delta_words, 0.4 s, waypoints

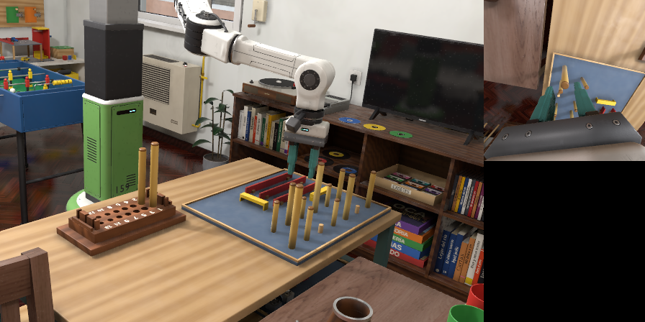R 180 437 1196, 0 100 0, -95 0 32, 38. Base. Camera 658, 3 33 94, 100 -8 0

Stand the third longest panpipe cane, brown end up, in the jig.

R left 1 down 33 near 1 tipaway 0 B500500500
